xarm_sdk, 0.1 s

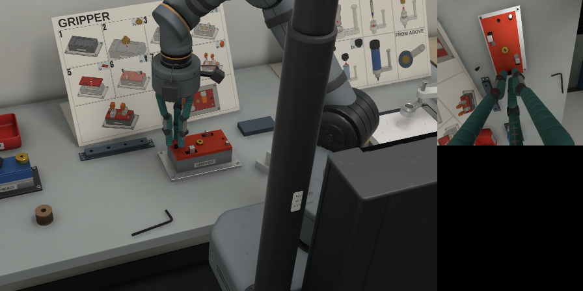R 490 132 79, -1 0 -100, -85 -52 1, 15. Base. Camera -575 488 951, 72 -31 -62, -36 -93 5
arm.set_servo_cartesian([490.2, 132.1, 78.9, 179.5, 0.2, -58.7])
arm.set_gripper_position(98)
base.move(0.0, 0.0, 0.0)

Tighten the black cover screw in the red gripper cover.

arm.set_servo_cartesian([490.5, 131.9, 78.8, 179.5, 0.2, -29.7])
arm.set_gripper_position(95)
